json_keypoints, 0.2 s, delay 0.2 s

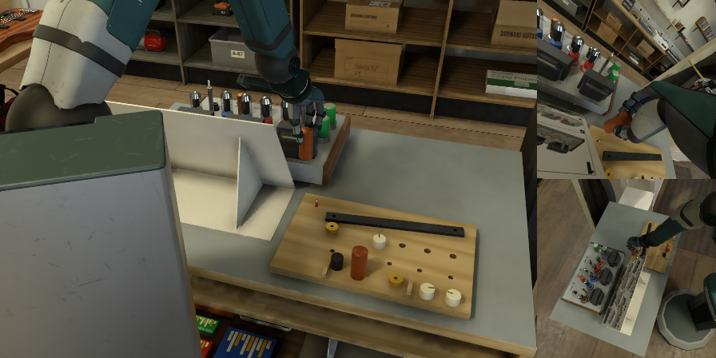R 418 -382 199, 0 0 -100, 67 -75 0, 23, tips 15 28 124, 23 66 125, 7 67 125. Base. Camera -492 -138 767, 80 -14 -59, -20 -98 -3
{"arm": {"points": [418.8, -382.1, 319.0, 404.1, -365.9, 199.0, 432.8, -398.2, 198.9], "thumb": [15.1, 28.1, 124.1], "index": [23.5, 66.1, 125.5], "middle": [6.7, 66.5, 124.9]}, "base": [0.0, 0.0, 0.000]}

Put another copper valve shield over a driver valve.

{"arm": {"points": [518.1, -389.3, 341.2, 507.8, -380.2, 221.1, 529.0, -399.2, 221.2], "thumb": [16.0, 37.0, 122.1], "index": [22.6, 60.8, 124.3], "middle": [6.6, 62.3, 123.7]}}
